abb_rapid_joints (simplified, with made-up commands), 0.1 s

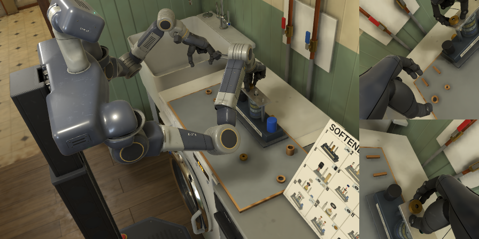R joints -1 68 -42 64 40 -81 5, 615 49 1024, 0 -1 -100, 79 61 -1, 30, tips 15 24 124, 24 69 125, 7 69 125, -10 40 66, -21 39 59. L joints 53 63 -49 105 56 -98 13, 505 252 1065, 0 0 -100, -97 26 0, 60, tips 15 -9 124, 24 -84 125, 7 -85 126, -10 -40 66, -21 -40 59. Torso joints 589. Base. Camera 44 -940 1839, 20 74 -64, 92 -37 -15
T_ROB_R: MoveAbsJ [-0.8,67.9,-41.8,64.5,40.3,-80.8,4.9], v10, fine, tool0;
T_ROB_R: g_MoveTo 30.4;
T_ROB_R: Set_thumb [14.7,23.7,124.3];
T_ROB_R: Set_index [23.7,69.2,125.2];
T_ROB_R: Set_middle [6.6,69.0,125.1];
T_ROB_R: Set_ring [-9.6,40.5,65.7];
T_ROB_R: Set_little [-21.0,39.4,59.4];
T_ROB_L: MoveAbsJ [52.5,63.0,-48.5,105.3,56.0,-97.5,13.0], v10, fine, tool0;
T_ROB_L: g_MoveTo 60.3;
T_ROB_L: Set_thumb [15.1,-8.9,124.4];
T_ROB_L: Set_index [24.0,-83.7,125.2];
T_ROB_L: Set_middle [6.6,-84.6,125.5];
T_ROB_L: Set_ring [-9.6,-40.5,65.6];
T_ROB_L: Set_little [-21.1,-39.5,59.0];
Set_torso [588.8];
Set_base [0.0,0.0,0.0];

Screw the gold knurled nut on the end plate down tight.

T_ROB_R: MoveAbsJ [-0.5,70.1,-38.9,57.0,53.3,-80.5,-19.4], v300, fine, tool0;
T_ROB_R: g_MoveTo 23.1;
T_ROB_R: Set_thumb [14.7,28.2,124.3];
T_ROB_R: Set_index [23.7,67.0,125.2];
T_ROB_R: Set_middle [6.6,64.4,125.1];
T_ROB_R: Set_ring [-9.7,40.5,65.8];
T_ROB_R: Set_little [-21.0,39.5,59.3];
T_ROB_L: MoveAbsJ [52.6,63.0,-48.5,105.3,56.0,-97.6,13.0], v10, fine, tool0;
T_ROB_L: Set_thumb [15.2,-8.6,124.5];
T_ROB_L: Set_index [24.0,-83.6,125.2];
T_ROB_L: Set_middle [6.6,-84.0,125.6];
T_ROB_L: Set_ring [-9.6,-40.6,65.2];
T_ROB_L: Set_little [-21.7,-39.6,59.0];
